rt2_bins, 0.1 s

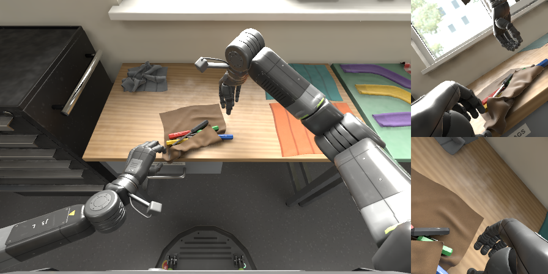R 529 -71 881, -34 -6 -94, 92 15 -35, 30, tips 15 25 125, 21 70 125, 4 69 125, -12 70 122, -27 72 109. L 373 144 813, 52 -23 -82, -82 14 -56, 28, tips 15 -25 124, 21 -68 125, 4 -68 125, -12 -69 122, -28 -71 109. Base. Head 0 52. Camera 99 1 1338, 56 0 -83, 0 -100 0

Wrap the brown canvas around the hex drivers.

0 128 128 128 128 128 128 177 128 128 128 128 128 128 128 128 128 128 128 128 128 128 128 132 133 135 126 133 131 181 128 128 128 128 128 128 128 128 128 128 128 128 128 128 128 128 128 128 128 128
